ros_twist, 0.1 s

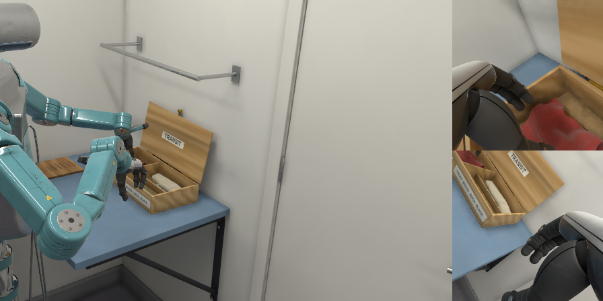R 403 -86 1037, 12 13 -98, 66 73 18, 52, tips 15 13 124, 21 80 125, 4 80 125. L 494 557 901, 28 14 -95, 23 -97 -8, 59, tips 15 -10 124, 21 -83 126, 4 -84 125. Base. Camera 191 -1362 1675, 34 87 -36, 94 -33 9

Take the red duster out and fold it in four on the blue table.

right_twist: {linear: {x: 0.000, y: 0.000, z: 0.000}, angular: {x: 0.00, y: 0.00, z: 0.00}}
right_gripper: {position: 0.052}
right_thumb: {thumb_x: 0.000, thumb_y: 0.000, thumb_z: 0.000}
right_index: {index_x: 0.000, index_y: 0.000, index_z: 0.000}
right_middle: {middle_x: 0.000, middle_y: 0.000, middle_z: 0.000}
left_twist: {linear: {x: 0.014, y: 0.001, z: -0.027}, angular: {x: -0.04, y: -0.11, z: 0.27}}
left_gripper: {position: 0.059}
left_thumb: {thumb_x: 0.000, thumb_y: 0.000, thumb_z: 0.000}
left_index: {index_x: 0.000, index_y: 0.000, index_z: 0.000}
left_middle: {middle_x: 0.000, middle_y: 0.000, middle_z: 0.000}
cmd_vel: {linear: {x: 0.000, y: 0.000}, angular: {z: 0.00}}
